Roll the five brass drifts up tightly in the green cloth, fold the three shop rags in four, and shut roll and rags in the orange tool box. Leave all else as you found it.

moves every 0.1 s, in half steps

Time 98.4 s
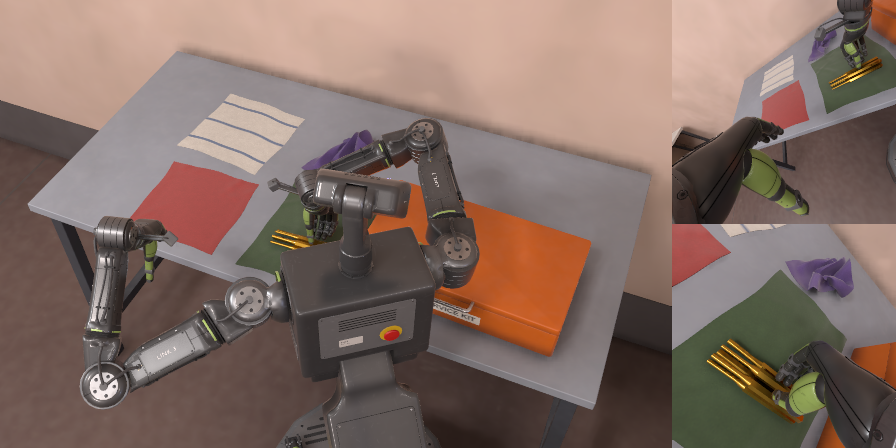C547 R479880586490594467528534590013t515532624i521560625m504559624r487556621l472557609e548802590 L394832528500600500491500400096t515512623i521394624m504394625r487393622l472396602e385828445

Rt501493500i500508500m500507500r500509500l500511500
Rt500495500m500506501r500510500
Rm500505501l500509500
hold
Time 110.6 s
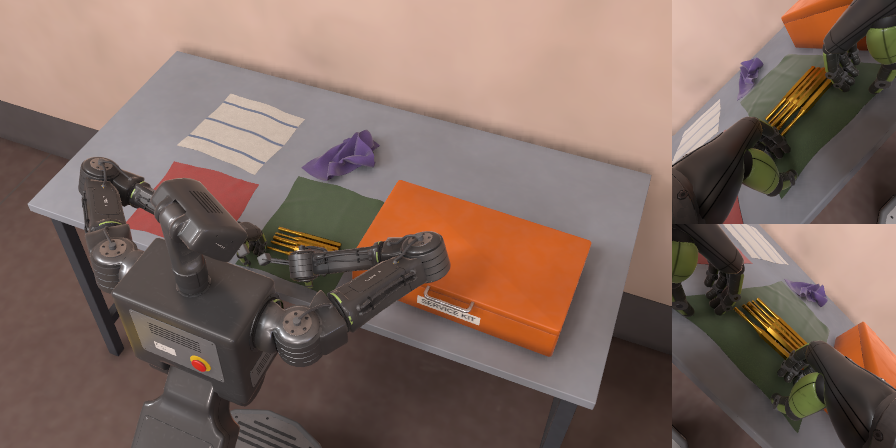C547 R479886556501600504519496598023t515527624i521566625m504564626r487564622l472567609e543812511 L439886573506600500438504422023t514473625i521435625m504435625r488435622l472433609e351824583

R502506504t500505500i500496500m500494499r500494500l500494500 L502506504t501494500i500505500m500505500r500505500l500505500
R501504506i500496500m500495500r500494500l500494500 L502506504m500505500r500505500l500505500
R501504506t501504500i500496500m500496500r500494500l500494500 L504506505t500495500i500505500m500505500r500505500l500505500
R502504504t501504500i500496500m500496500r500494499l500494500 L504504505t500495500i500505500m500506500r500505500l500505500
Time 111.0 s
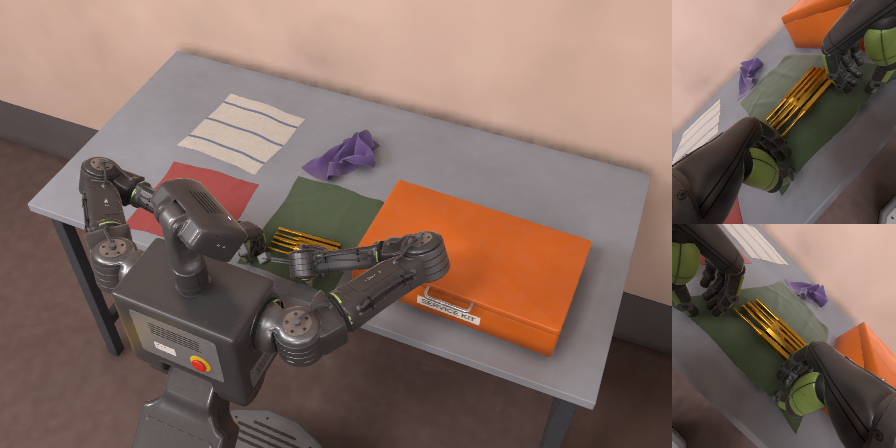C547 R479886557501600504519496598013t514532624i521561625m504558625r487557622l472560610e543812511 L440886574506600500438504422013t515468625i521440625m504441626r488441622l472439609e351824583

R502504504t501505500i500496500m500495500r500494499l500494500 L502504504t500495500i500505500m500506500r500505500l500505500
R502504504i500495500m500495500r500494500l500494500 L502504504t500495500i500505500m500506500r500505500l500505500
R502504504t500504500i500495500m500495500r500495500l501494500 L502504504t500494500i500505500m500506500r500506500l500505500
R502504504t500505500i500495500m500495500r500495500l501494500 L502504504t500494500i500505500m500506500r500506500l500505500
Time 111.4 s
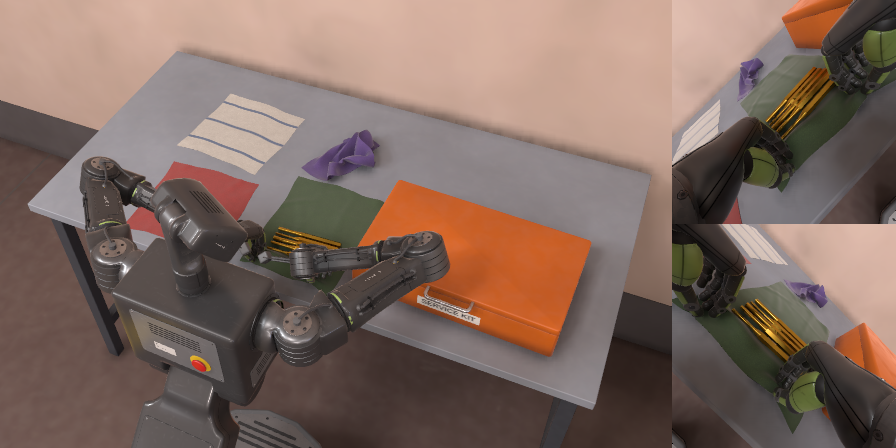C547 R479886558501600504519496598004t515536624i521557625m504553625r487551622l472554610e543812511 L440886575506600500438504422003t515464625i521445626m504447626r488446622l472444609e351824583

R502504504i500495500m500495500 L502504504t500494499i500506499m500506499r500506500l501505500
R500504503t500504500i500495500m500495500 Lt500492499i500506499m500504499l501505500
Rt500505500i500494499
R502504501t500502499i500496499m500499499 L500504500t500493499
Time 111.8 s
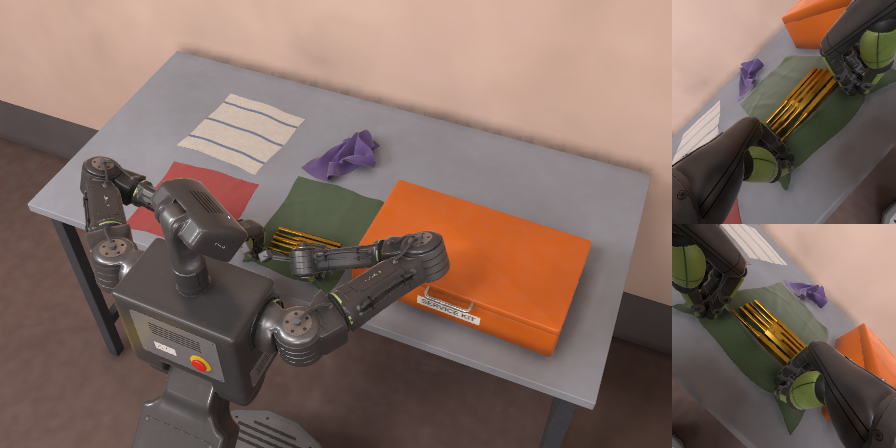C547 R479886558501600505519495598000t515538625i521551626m504548626r487547622l473549610e543812511 L441886575507600500438504422000t515459625i521449626m504453626r487453622l473451609e352824583

Rt501513496i499493498m500495498 Lt501493497m500502499
Rt502523491i499488495m500493496 Lt502483493i499509496m501505497
Rt503529487i498485493m501491495 Lt503475488i498514494m501507496
Rt503526488 Lt503473487i498516493m501507496
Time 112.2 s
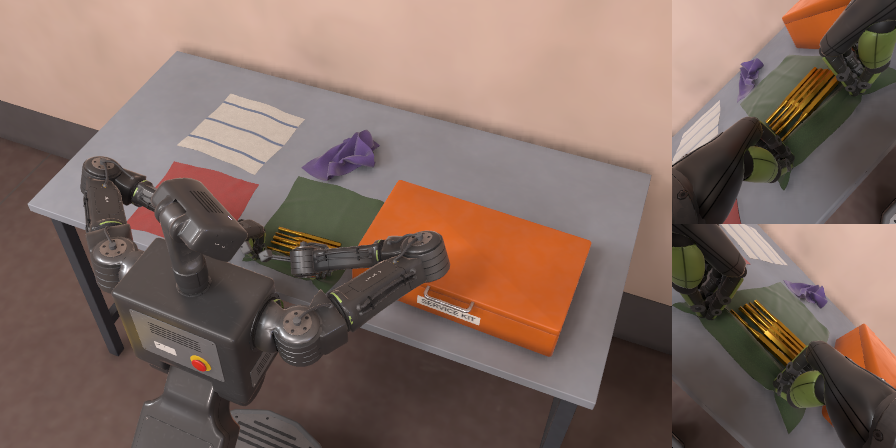C547 R480887559501600505519495598000t514543624i523546624m504547625r487547621l473549610e543812511 L441886576507600500438504422000t515457624i521450625m504453625r487453622l473451609e352824583

Rm501492496
Ri495492496 Lt504476489
hold
Lt504476489
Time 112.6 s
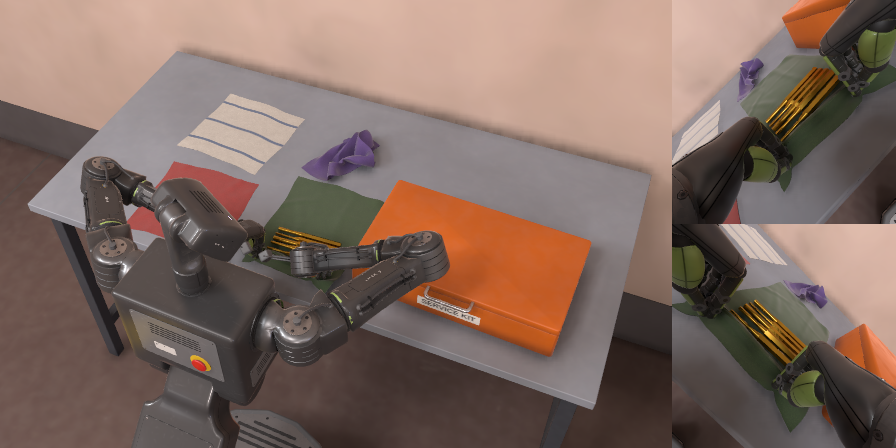C547 R480887559501600505519495598000t513546623i523544623m503546625r487547621l473549610e543812512 L441886576507600500438504422000t514455624i519448626m505455624r487453622l473451609e352824583

Rm502493496
hold
Rt505521490
Rt504520491i496493497m502494497r500501500l499501500 Lt504478489i501517493m500505497r500499500l499499500
R499502494t503507496i498501500m501504499r500508501l499505500 Lt502491495i501507497m499495500r499492501l497492501
Rt502486501i500515502m500517501r498520502l498517501 L497502498t501512500i502491500m499485501r499481501l498481501
R499502494t502474502i501526502m499524502r499523501l500525500 Lt501524501i503481499m499477502r499479500l500479500
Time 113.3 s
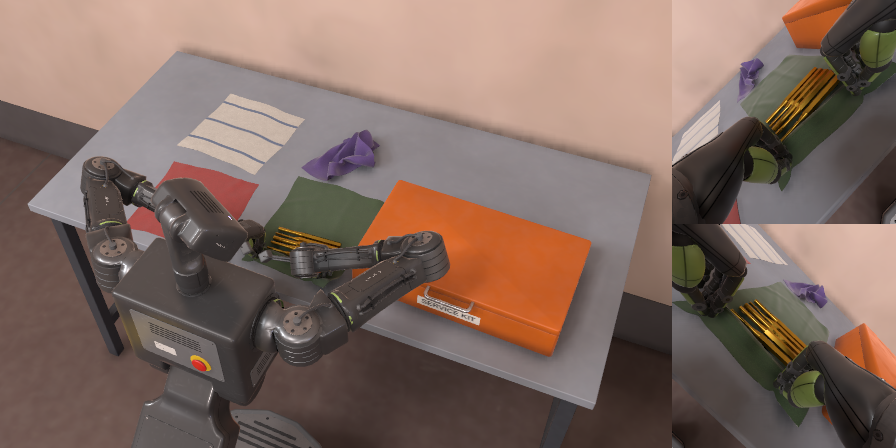C547 R480887559501600505519495598000t512548621i521547625m504552625r487555623l471555610e543812511 L441886576507600501438505422000t515456623i519446626m504450624r487445623l470443610e352824583

Rt503472503i501520500m500518500r501514499l501518499 L498502496i502480499m500482502r501486499
R501500496i499520499m501518499r502509498 Lt500519501i502481499m500483500r501491499l501492499
R499502494t501487501i499508499m502511498r501504499l501504499 L496502495t500514501i501492500m501487500r501495499l501495499
Rt501490501i499504501m501504500 L496502495t500512501i500499501m501492500r500496500
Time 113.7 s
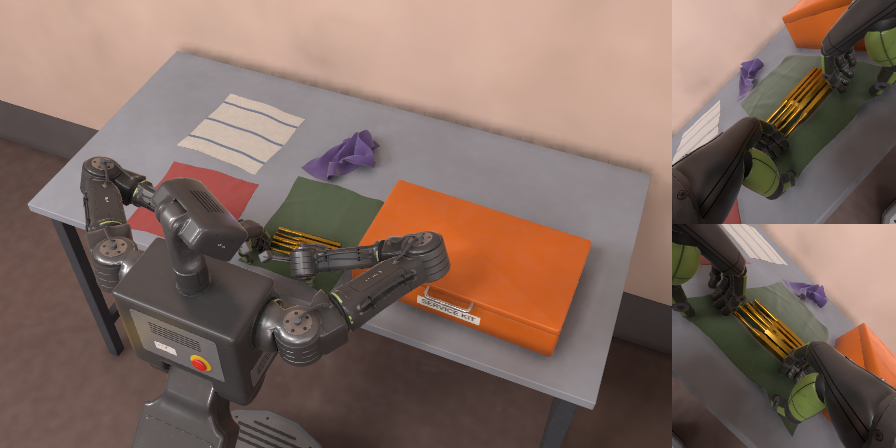C547 R480887558501600505519495598035t515524623i521572625m504575624r488572621l472573609e543812511 L441886575507600501438504422035t515476623i521424625m504427625r487429622l472427609e351824583

R499502494i500500501m500499501 L496502495t500510501i500503501m500499500l501498500
R499502494t500501501i500501501m499501501r500499500l500499500 Lt500507501i500501500m500501500
R499504494t501511499i500498499m500501500 L496502495t500493499i500502499r500502500l500502500
R499504494t501518496i500494498m500499499 Lt501483497i499505498m500503499
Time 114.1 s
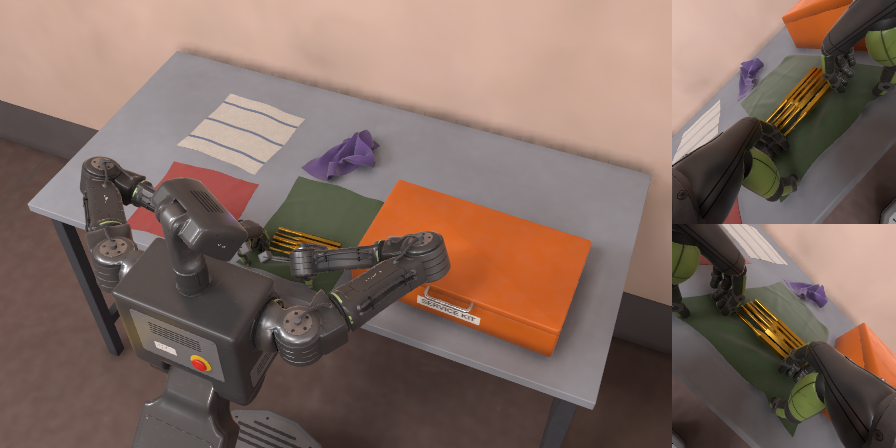C547 R479886558501600504519496598037t515523624i521573626m504576625r487572621l473574609e543812511 L440886575506600500438504422039t515480624i521427625m504425625r487427622l472426609e351824583

R499504494t501517496m500497499r500499500l500499500 L496504495t500500501i500501500m500501500r500499500l500499500
Rt501508499i500497500r500498500l500498500 Lt500498500i500502500m500502500r500503500l500503500
R500498497499500502500t500499501r500497500l500497500 L497500498499500502500t500494499i500506500m500504500r500505500l500504500
R500500497493500503500t499495502i500502501e500488500 L500502497495500507500l500505500
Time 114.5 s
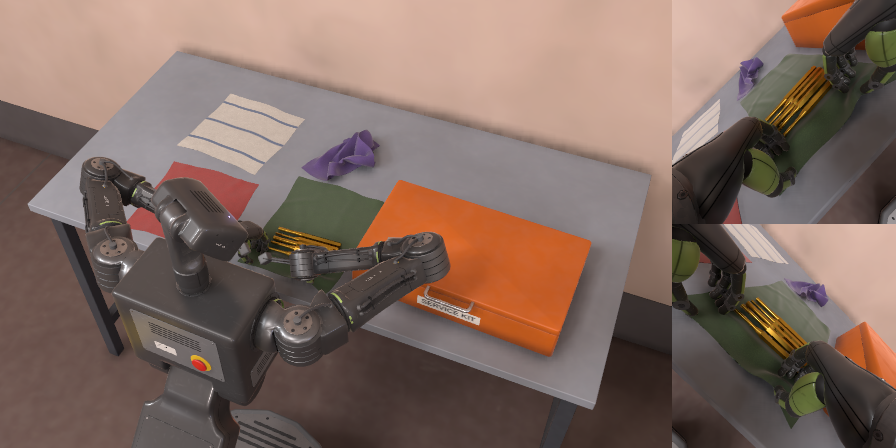C547 R479887557500600504519496598018t516537621i521567624m504573624r487570621l473572609e543812511 L440886575506600500438504422026t516470623i521431625m504428625r487431622l472429609e351824583

R500500500491500506500t499495502i500501501m500499501r500497500l500497500 L501502498494500508500t500497500i500504500r500503500l500503500
Rt499495502 L500502497495500507500t500502501m500503500r500503500l500504500
Ri500502501 Lt500504501i500499500r500503500
Ri500501500r500499500l500499500 Lt500504501r500503500
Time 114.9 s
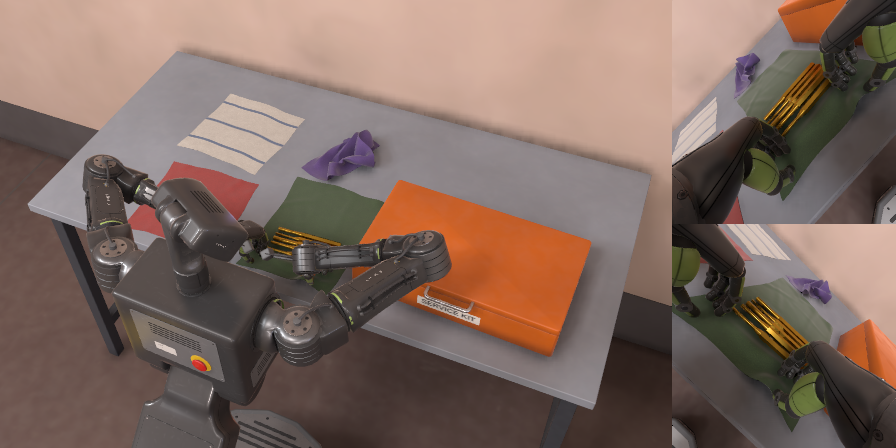C547 R479887557498600500519500598023t515532623i521567625m504572625r488567621l472569609e543810511 L440886575502600497438499422020t516467623i521435625m504431624r487435622l472433609e353823584

Rr500499500l500499500 Ll500502500
Rt500498500i500501500 Lt500503501i500499501
R500504497497500500500l500499500
Li500499501
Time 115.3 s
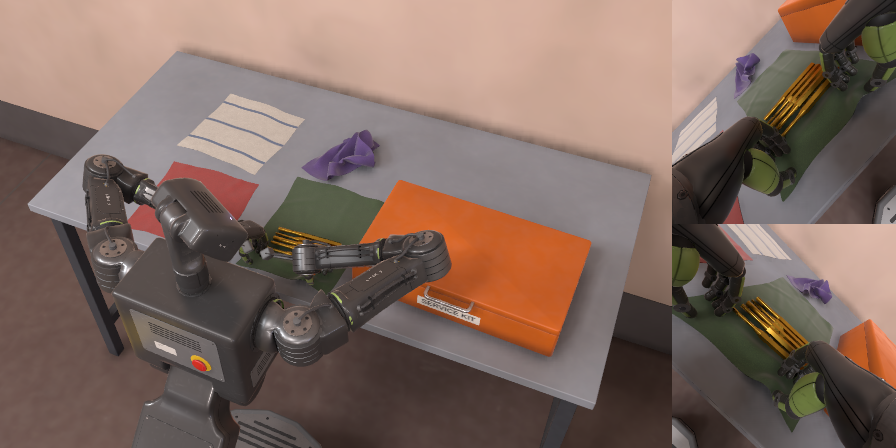C547 R479887557498600500519501598024t515531623i521568625m504572625r488566621l472568609e543810511 L440886575502600497438499422023t515471624i521435625m504431624r487437622l472435609e353823584

Rt500498501 Lr500501500
hold
hold
L498504499
R501504498t501504499i500498500m500499500 L500504500t500495499i500502499m500503500
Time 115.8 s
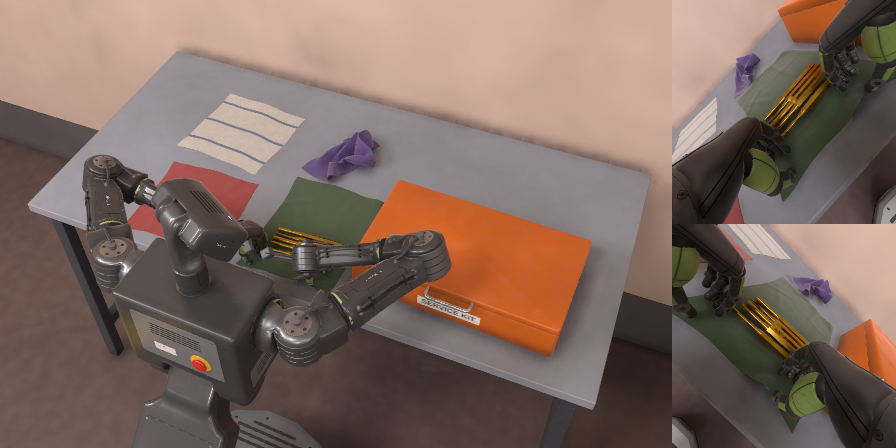C547 R479887557498600499519501598024t515531624i521568625m504572625r488566621l472568609e543810511 L440886575502600497438499422023t515471624i521435625m504431625r487438622l472435609e353823584

R500504500t501513497i500494499m500496500 L500504500t501487496i500506498m500505499
R500504500t502521493i500490498m500494499 L500504500t502478493i500510497m500507499
R500504500t502520492i500490497m500494499r500499500l500499500 L500502500t502481493i500510497m500506499r500501500l500501500
R500502500t502514494i499491497m500494499r500497500l500497500 Lm500505499l500502500
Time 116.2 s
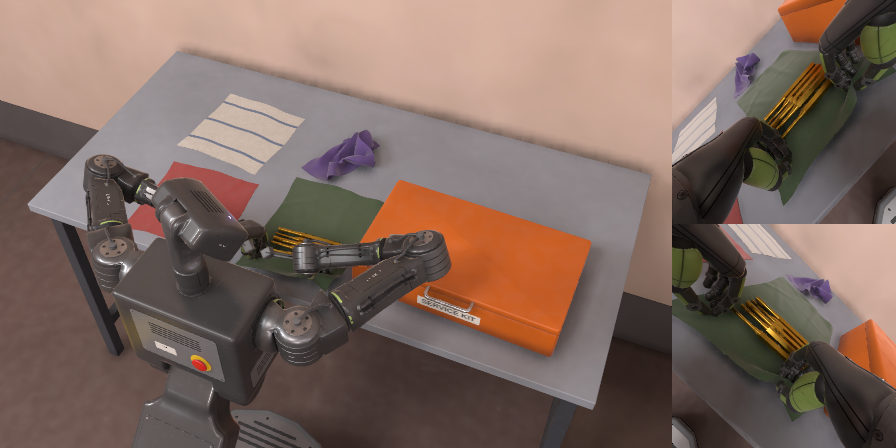C547 R480887558498600499519501598002t516547619i521561624m504567624r488566621l472568609e543810511 L440886575502600497438499422000t517454619i521443623m504437623r487438622l472436609e353823584

L498500499t500493498i500505499m500505500r500503500l500503500e504494501
R500502500 L500500500t498512506i500497503m500501502r500505500l500505500
Ri500492498m500497500r500498500l500498500 L502500501t498511506m500501502r500505500l501505500
R502500501t501510496i500491498 Lt499508505i500500502m499502502r500505500l501505500
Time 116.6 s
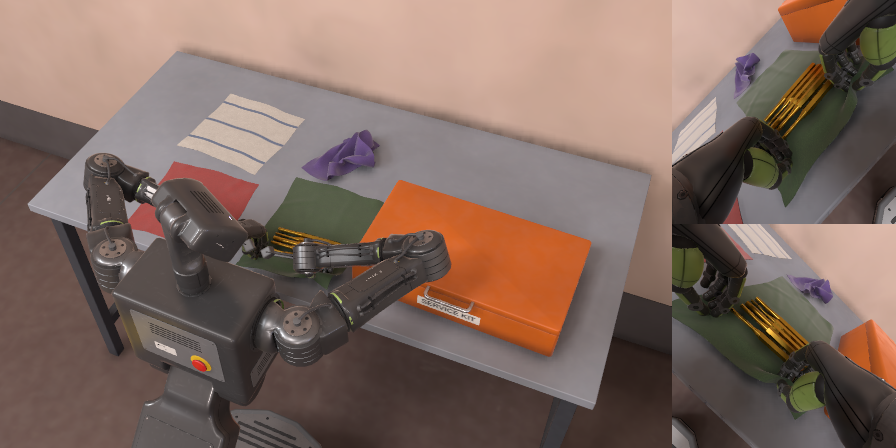C547 R480887558498600499519501598000t516547619i520561624m504563623r488563621l472565609e543810511 L441886576502600497438499422004t515460623i521442625m505440624r487443622l472441609e354822584

R500500503r500498500 L500502500t500500502i500502501m499503501r500505500l500505500
Rm500497499r500498500l500499500 L500504500t500496501i500503501m500504501r500505500l500505500
Rt502511495i500490497r500498500l500498500 Lt500495500i500505500m500504500r500505500l500505500
Lt500493499i500505500m500505500r500505500l500505500
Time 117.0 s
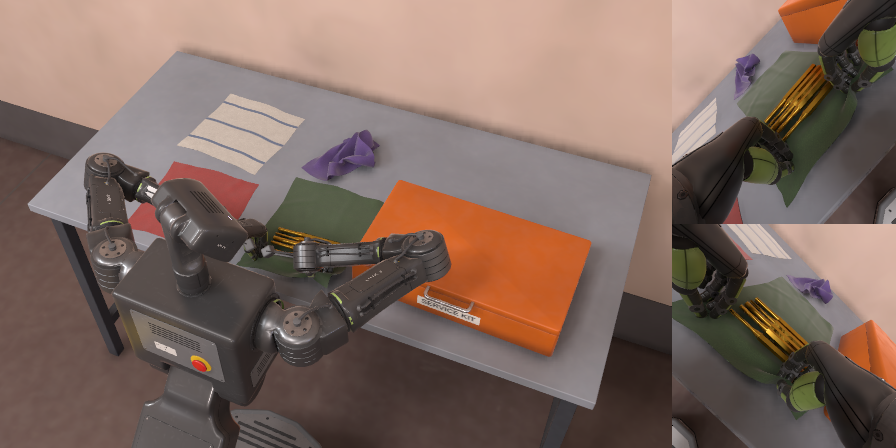C547 R480887559497600499519501598000t516547620i521561624m504562623r488561621l472563609e543810511 L441886576502600497438499422001t515460625i521446626m504443625r487449622l472447609e354822584

R498498499t501512495 L498498499500500500500t500493499i500506499m500501500r500505500l500504500
Rt501512495m500498500r500499500 Lt500493499i500506499
Ri499489497 Lt501491497m500502499r500501500
Rr500499500l500499500 Lt503481492i499511496m500505498
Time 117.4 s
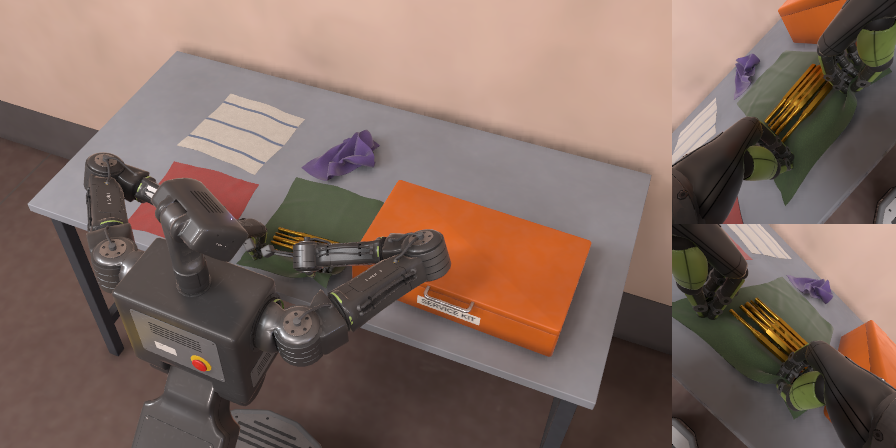C547 R479887559497600499519501598000t516548620i521561625m504561624r488560621l472562609e543810511 L441886576502600497438499422000t514457625i521449626m504445625r487453622l472451609e354822584

Rt501512494i499488496m500497499r500499500 Lt504472487i498515493m500508497
Rt501513494r500498500l500498500 L501498498t504474488
hold
Li496508496m501506497
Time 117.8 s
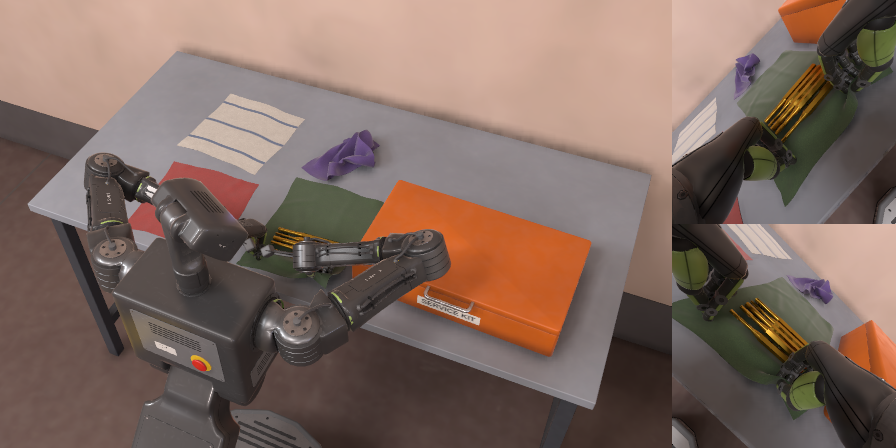C547 R479887559497600499519501598000t516547620i521561625m504560624r488559622l472560609e543810511 L441886576502600497438499422000t513451623i524456623m503447625r487453622l472451609e354822584

Ri500488496
R501500498
Rm501497499 Lt504481491i496508496
Rt501513494i499487496 Lm501507497
hold
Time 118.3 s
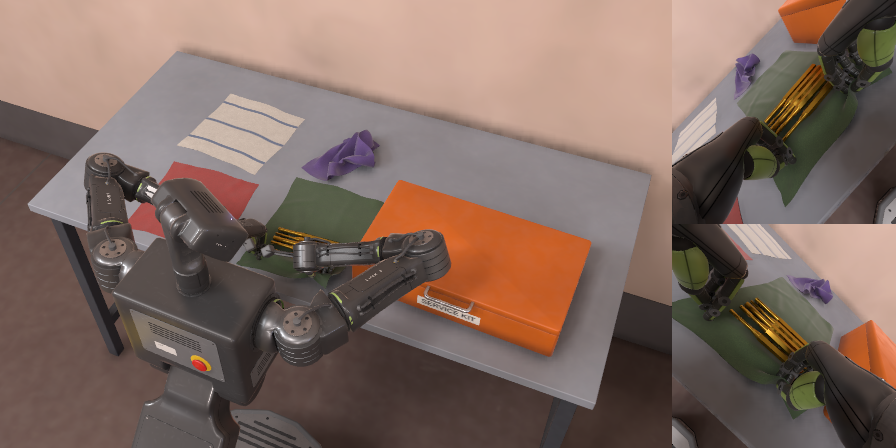C547 R480887559497600499519501598000t516547621i521561625m504560624r488558622l472560609e543810511 L441886576502600497438499422000t514447622i524455624m504446625r487453622l472451609e354822584

Rm500497499r500499500
Rt501514493
hold
Rl500499500
hold
hold
hold
hold
hold
Rr500499500
Ri499487495
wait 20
L500494500t503488494i496506497m501504498r500497500l499498501
L500490500t502506500i497493501m500495499r500492500l498490501
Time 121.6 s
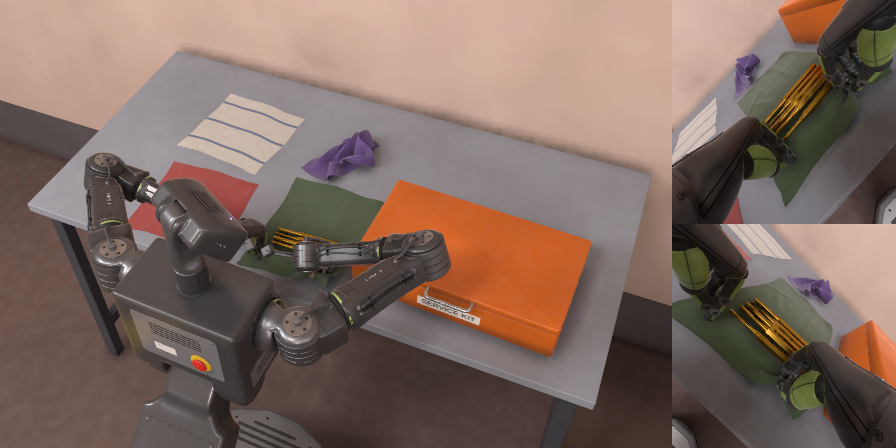C547 R479887559497600499519501598000t516547621i521561625m504560624r487557622l472559609e543810511 L441886576502600497438499422000t514447622i524455624m504446625r487453622l472451609e354822584

L500488497t502521502i498479502m500488500r499481501l499479501
L500490497t503526503i500475503m500484501r500481500l501478499
L496492495504500501500t503529504i501481502m500487501l502485499
L493494493508500503500i499489500r501491499l502493499
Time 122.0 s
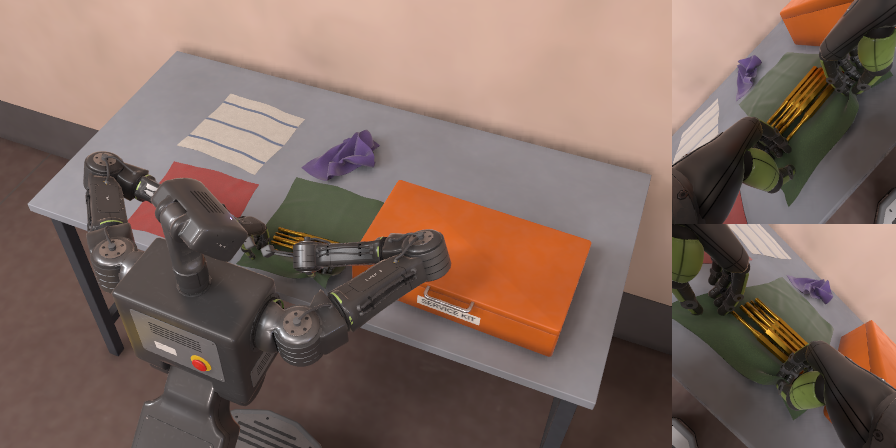C547 R480887559497600499519501598000t516547621i521561625m504560624r487557622l472559609e543810511 L441884576502600498438500422025t515471624i522432626m504430626r487432622l472428610e354821584

L492498490506498502500
L496498492
L496500495
L498500496
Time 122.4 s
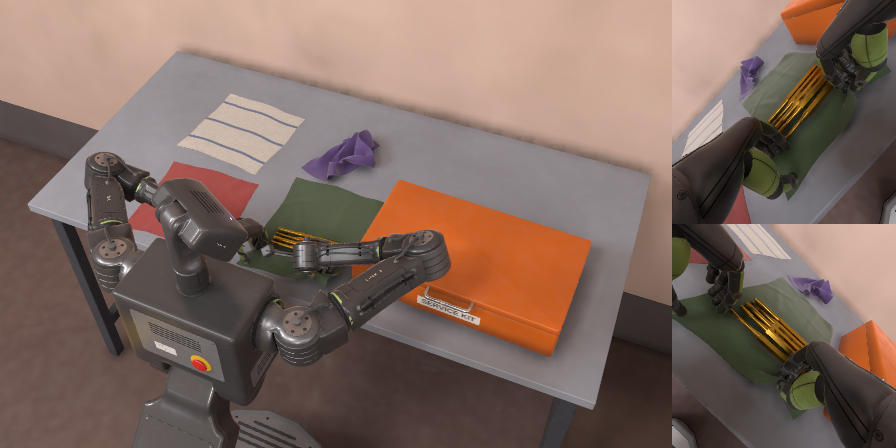C547 R480887559497600499519501598000t516547621i521561625m504560624r487557622l472559609e543810511 L440884575501600501438502421035t515478624i521428626m504428626r488427622l473425609e354821584

L498502496
L500502497
L500504500
L500504500
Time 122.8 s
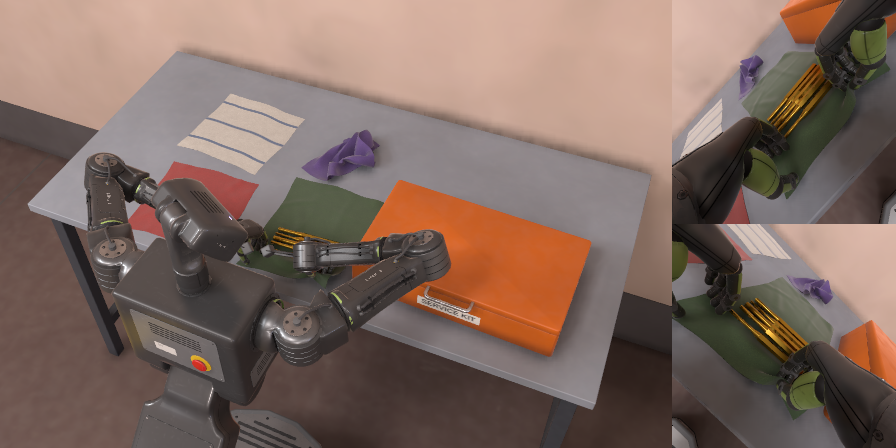C547 R480887559497600499519501598000t516547621i521561625m504560624r487557622l472559609e543810511 L439885575501600501438501421035t515478624i521428626m504428626r488427622l473425609e354822584

L500506497
L500508497
L500508497
L500506497
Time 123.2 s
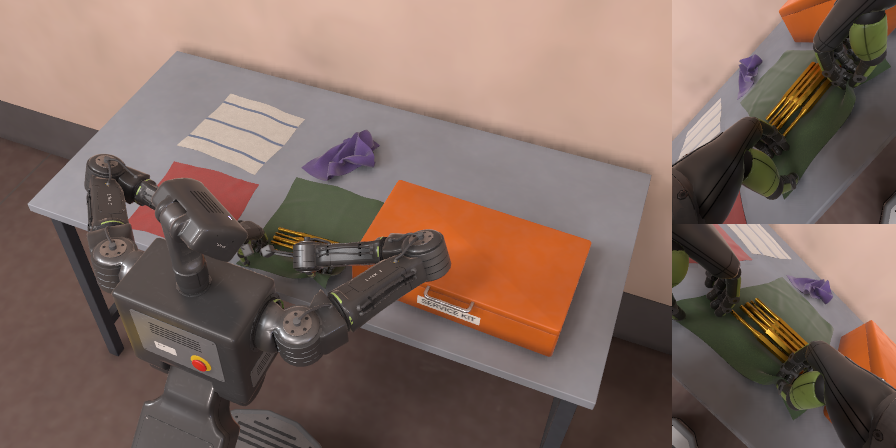C547 R480887559497600499519501598000t516548621i521561625m504560624r487557622l472559609e543810511 L439886574501600501438502421035t514478624i521428626m504428626r488427622l473425609e354823584

hold
L498506499
Lt501500500i501499500m501499500
hold
Lt501494500i500506500m500505500r500505500l500504500
L500506500t501495500i500506500
L503506502i500506500m500505500r500505500l500504500
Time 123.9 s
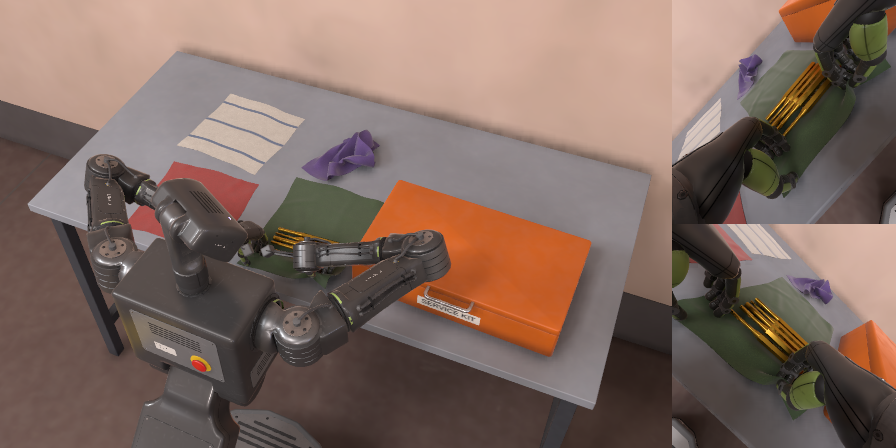C547 R480887559497600499519501598000t516548621i521561625m504560624r487557622l472559609e543810511 L440886575501600501438502421030t515476624i521432626m504431626r488431622l473428609e354823584

L502508504t500496500i500506500m500506500r500505500l500505500
L502508504t500496500i500506500m500505500r500505500
L502508504t500496500i500506500m500505500r500505500l500505500
L502508504499500502500t501495500i500507500m500506500r500505500l500505500
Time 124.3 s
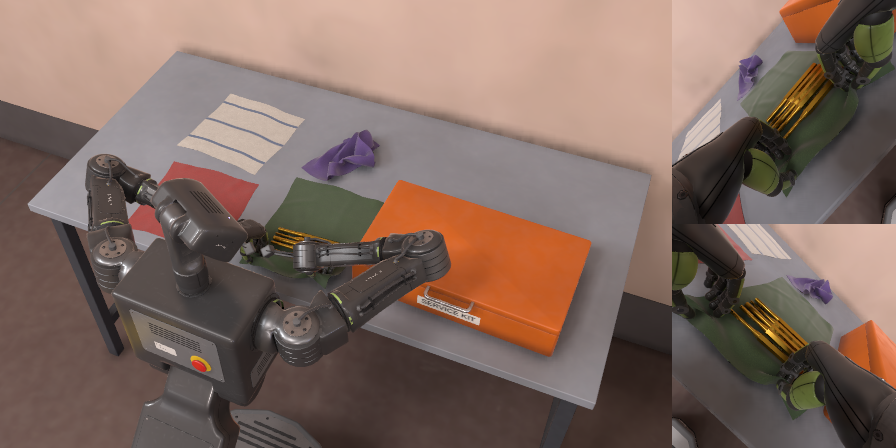C547 R480887559497600499519501598000t516548621i521561625m504560624r487557622l472559609e543810511 L441886576501600501438502421021t514473624i521438626m504437626r488437622l473433609e355823585

L502508504t501495500i500507500m500506500r500505500l500505500
L503508502t501495500i500507500m500506500r500505500l500505500
L502508501t500495500i500507500m500506500r500505500l500506500
L502508501t500495500i500507499m500506500r500505500l500506500
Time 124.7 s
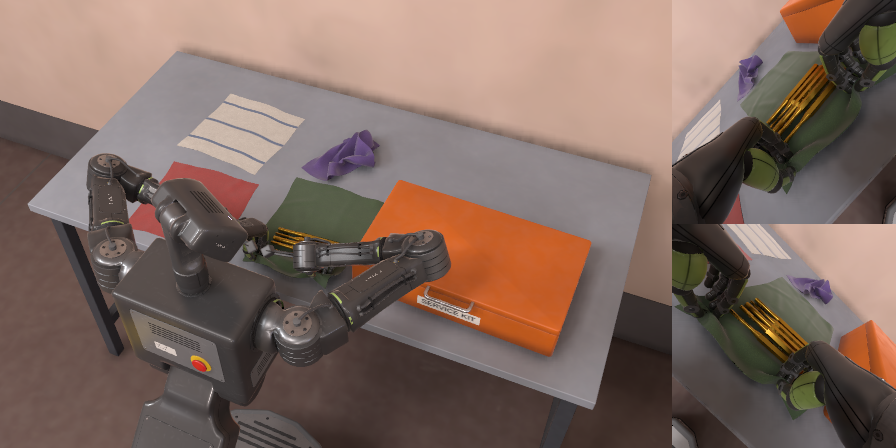C547 R480887559497600499519501598000t516547621i521561625m504560624r487557622l472559609e543810511 L442886577501600501438502421008t515468624i521446626m504444626r488443622l472440609e355823585

L502508501t500495500i500507498m500506499r500505500l500506500
L502508501t500494500m500506500r500505500l500506500
L500508500499500502500t501494500m500506500r500505500l500506500
Lt501494498m500502499r500506500l500505500
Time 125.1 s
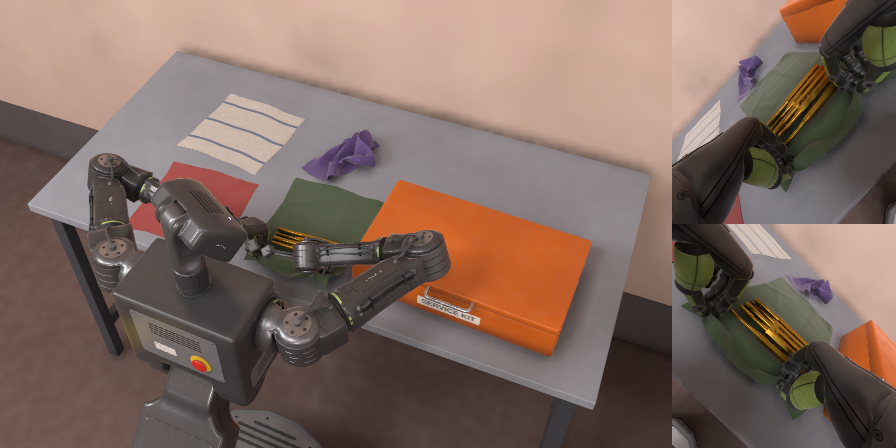C547 R480887559497600499519501598000t516548621i521561625m504560624r487557622l472559609e543810511 L442886578501600501438501421000t514465625i521451625m504450626r488449622l472448610e356823585

Lt502483494i499508497m501505497r500504500
Lt503474490i498513495m501507496
L497508498t503472488i498515493m501508496
hold
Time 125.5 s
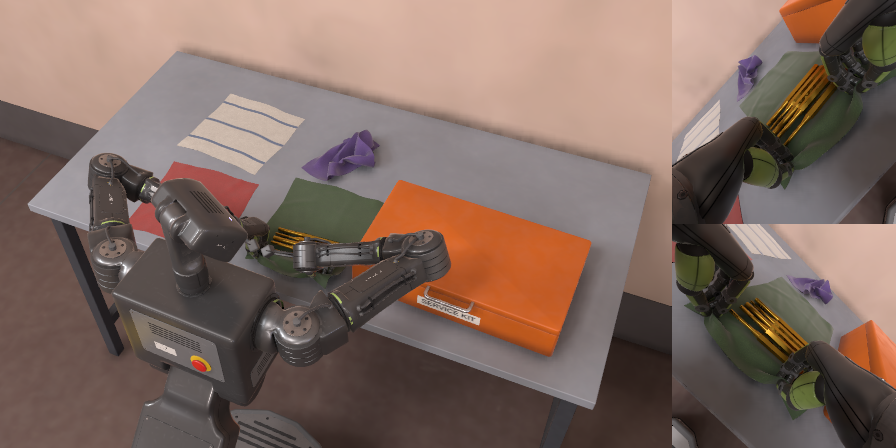C547 R480887559497600499519501598000t516548621i521561625m504560624r487557622l472559609e543810511 L442886578501600501438501421000t514463624i520450625m504450626r488453622l472451610e356823585

hold
hold
R501496498 L498504499
R500494500 L498500499
R499488502 L499492502e500492500
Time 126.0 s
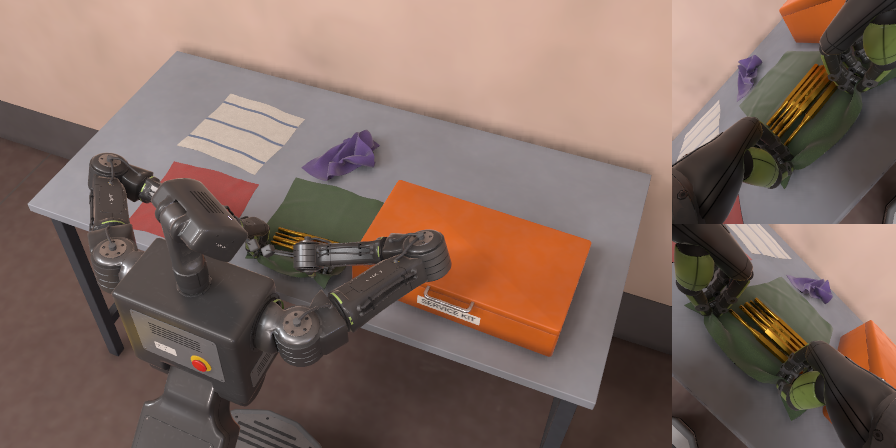C547 R480886559497600499519502598000t516548621i521561625m504560624r487557622l472559609e543810511 L442886578500600501438501421000t514462624i520450625m505450626r488453622l472451610e356823585

R500484503 L500486503e499486502
R500482503 L502482504e499486502
R500482503 L503482502e504488501
R504482505496500499500 L503480507498500503500
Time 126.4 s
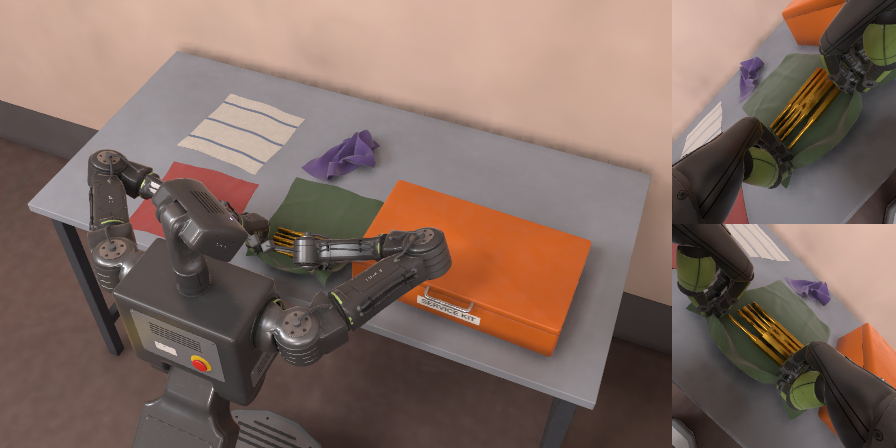C547 R480883560497600499519502598000t516548621i521561625m504560624r488557622l472559609e543808510 L443883579500600500438501421000t514462624i520450625m505450626r488453622l472451610e356820585

R505486506490500500500 L504482508493500507500
R504486508489500502500 L505484511490500508500
R505484511490500503500 L505484511490500508500
R505484511492500501500 L504484508493500507500
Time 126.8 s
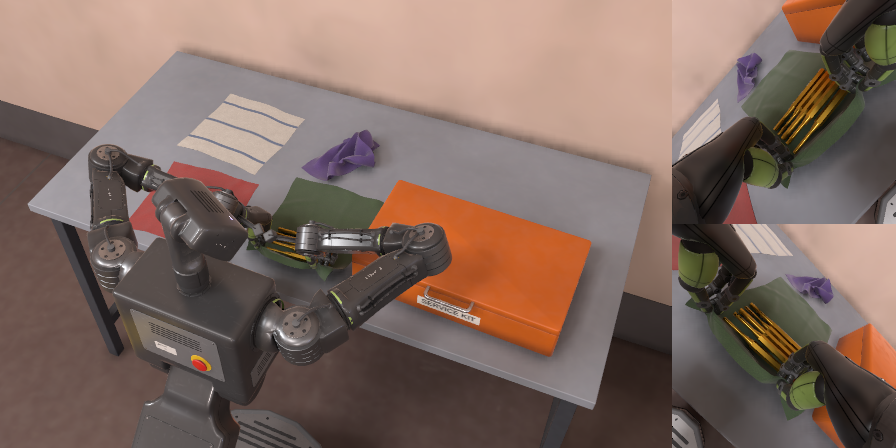C547 R481880562496600492519509598000t516548621i521561625m504560624r488557622l472559609e543804510 L443880581495600494439492421000t514462624i520450625m505450626r488453622l472451610e358816586

R504486508493500500500 L504486508494502505500
R504490505494500501500 L503490507495500504500
R502492504 L502494504495500504500
L500496500
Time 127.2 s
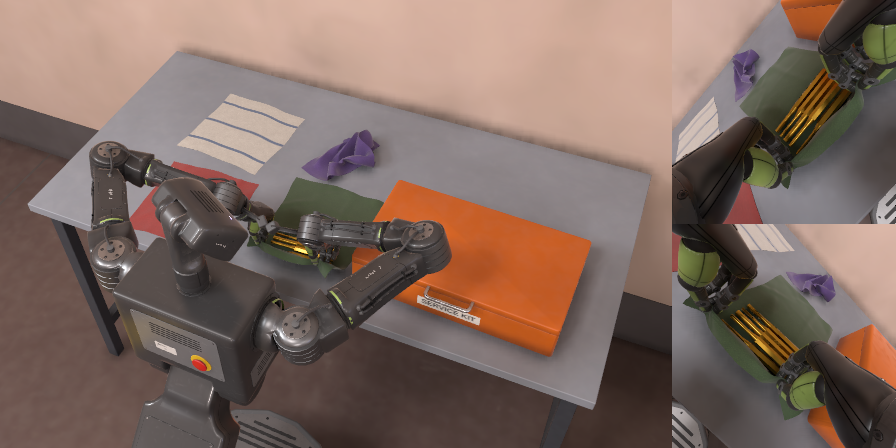C547 R482878563495599487519513597000t516548621i521561625m504560624r488557622l472559609e543802510 L444878583492599489439486422000t514462624i520450625m505450626r488453622l472451610e359814586

R500496500500500500500
hold
hold
R500496500 L500496500
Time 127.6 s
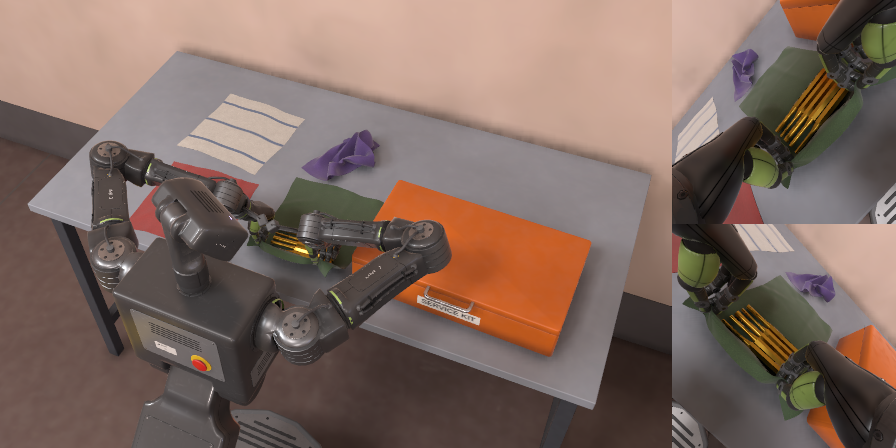C547 R482878563495599487519514597000t516548621i521561625m504560624r488557622l472559609e543802510 L444878583491599489439486422000t514462624i520450625m505450626r488453622l472451610e359814586

R502494501497500500500 L502494501499500502500
R502492504 L504492505
R503490507497500500500 L504490508497500500500
R503490507497500500500 L503488507496500502500
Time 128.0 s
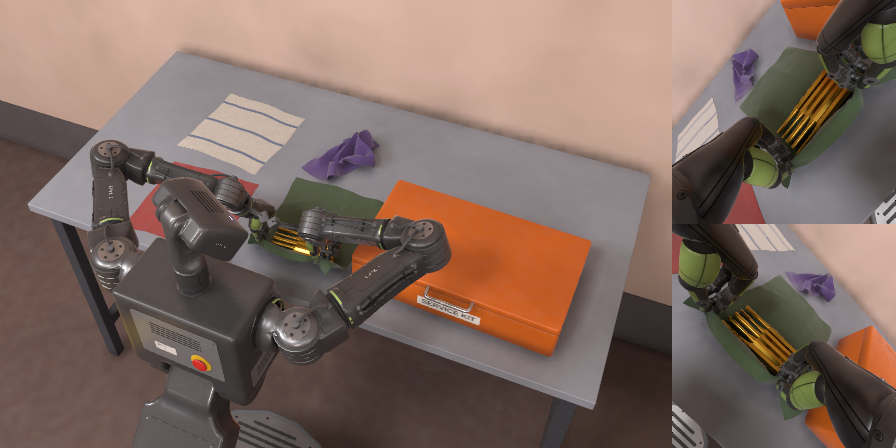C547 R482877564495599486519515597000t516548621i521561625m504560624r488557622l472559609e542801510 L445877584491599488439485422000t514462624i520450625m505450626r488453622l472451610e359813586

R504488508497500500500 L503488507
R503488507496500499500 L503488507498500503500
R503488507496500499500 L503488507
R503490507497500500500 L503488507496500502500
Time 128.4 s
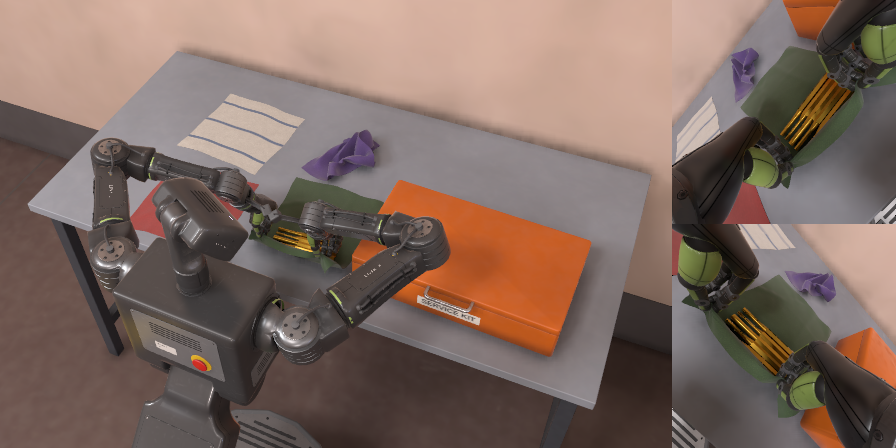C547 R483875566495598482519518596000t516548621i521561625m504560624r488557622l472559609e542800510 L445874586489598486439482423000t514462624i520450625m505450626r488453622l472451610e360812586

R503488507496500502500 L503488507
R504488508e498488499 L504488508498500503500
R504488508497500500500 L503490507498500503500
R503488507497500500500 L503490507
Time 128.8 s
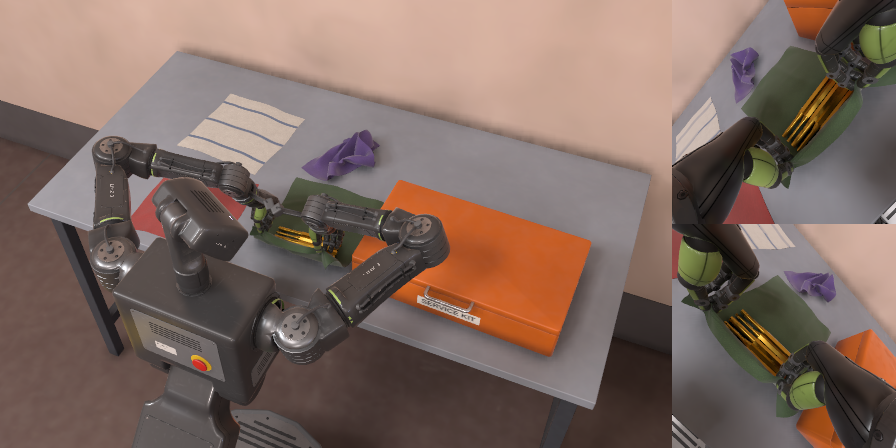C547 R484873568494598480519521596000t516548621i521561625m504560624r488557622l472559609e541798510 L446872587487598483439479423000t514462624i520450625m505450626r488453622l472451610e361811587

R503488507497500500500 L503488507499500502500
R504490505497500500500 L503490507498500503500
R504490505497500500500 L502492504
L502492501497500500500
